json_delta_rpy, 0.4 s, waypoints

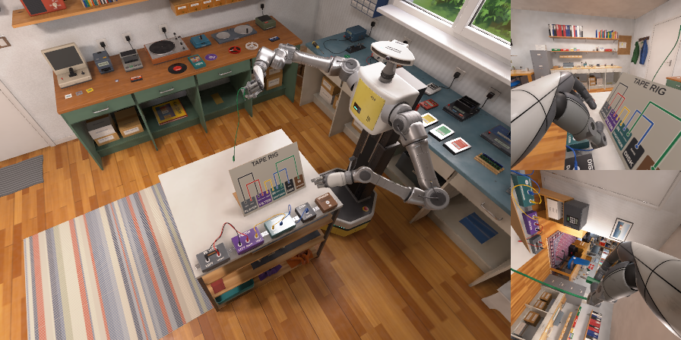R 785 -140 572, 93 12 -36, -12 99 3, 0, tips 19 45 121, 18 67 124, 7 49 68, -11 46 60. L 561 251 253, 38 -60 -71, -92 -15 -37, 14, tips 16 -29 122, 17 -73 124, 7 -47 80, -11 -44 71. Base. Camera 1144 898 1408, -22 -57 -79, -92 39 -2

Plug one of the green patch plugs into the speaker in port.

{"right": {"position": {"x": 1.6, "y": -1.2, "z": -1.3}, "rotation": {"roll": -0.3, "pitch": -0.3, "yaw": 0.0}, "grip": 0.01, "thumb": {"thumb_x": 1.0, "thumb_y": 5.1, "thumb_z": -2.0}, "index": {"index_x": 1.1, "index_y": -5.4, "index_z": -1.4}, "middle": {"middle_x": 0.0, "middle_y": -1.2, "middle_z": 0.2}, "ring": {"ring_x": 0.0, "ring_y": 0.5, "ring_z": 0.0}}, "left": {"position": {"x": 1.0, "y": 0.2, "z": -0.5}, "rotation": {"roll": 0.1, "pitch": -0.2, "yaw": 0.0}, "thumb": {"thumb_x": -0.1, "thumb_y": 0.4, "thumb_z": -0.2}, "index": {"index_x": 0.0, "index_y": 0.3, "index_z": -0.2}, "middle": {"middle_x": 0.0, "middle_y": -0.1, "middle_z": -0.7}, "ring": {"ring_x": 0.0, "ring_y": 0.0, "ring_z": -1.2}}, "base": {"forward": -1.1, "left": 3.2, "turn_left": -0.3}}
